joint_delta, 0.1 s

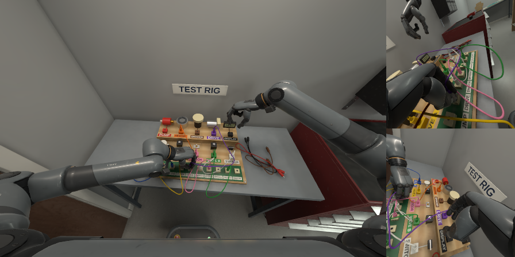R joints 34 69 -30 112 94 -64 -8, 545 -197 205, -16 14 -98, 63 77 0, 27, tips 16 25 123, 26 69 125, 6 68 124, -13 40 67. L joints 32 60 -69 128 47 -34 20, 404 12 58, -11 -21 -97, -51 85 -13, 0, tips 17 -35 123, 24 -49 124, 6 -55 125, -14 -43 57. Torso joints 749. Base. Head 0 49. Camera 127 0 642, 66 0 -75, 0 -100 0

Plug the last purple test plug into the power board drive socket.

R501499500499500499500499t500500500i500500500m500499499r500500500 L491497495491492508495499t502479492i499510496m500513494r500500500 B500500500
